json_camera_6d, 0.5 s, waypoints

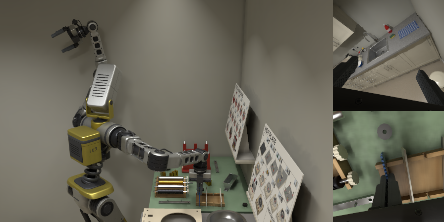R 170 419 1760, 0 96 29, 99 3 -10, 2. L -600 -377 1905, -88 47 -6, 22 53 82, 110. Base. Camera 1806, -1 -96 -29
{"right": {"position": [0.170, 0.419, 1.760], "rotation": [0.104, -0.293, 0.951, 0.995, 0.026, -0.100], "gripper": 0.002}, "left": {"position": [-0.600, -0.377, 1.905], "rotation": [-0.415, -0.707, 0.573, 0.223, 0.531, 0.817], "gripper": 0.110}, "base": [0.000, 0.000, 0.000]}

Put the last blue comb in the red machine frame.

{"right": {"position": [0.170, 0.392, 1.756], "rotation": [0.104, -0.293, 0.951, 0.995, 0.026, -0.101], "gripper": 0.000}, "left": {"position": [-0.600, -0.377, 1.905], "rotation": [-0.415, -0.707, 0.573, 0.223, 0.531, 0.817], "gripper": 0.110}, "base": [0.000, 0.000, 0.000]}
